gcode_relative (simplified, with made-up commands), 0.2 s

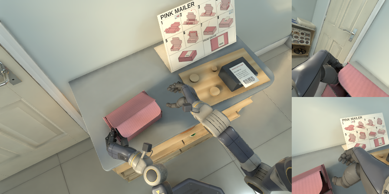R 515 -83 143, 52 49 -70, 79 -59 16, 50, tips 15 15 125, 21 79 126, 4 79 125, -12 80 121, -28 82 109. L 505 173 101, 90 -19 -39, -29 -94 -20, 0, tips 15 -37 125, 21 -54 127, 4 -50 125, -12 -46 121, -28 -49 109. Base. Camera 189 149 915, 43 -17 -89, -46 -88 -6

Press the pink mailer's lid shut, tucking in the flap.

T1 G91 G1 X5.0 Y16.9 Z26.0 A-9.9 B4.1 C8.8 S49.8
T2 G91 G1 X0.3 Y-0.3 Z0.5 A0.0 B0.0 C0.0 S0.0
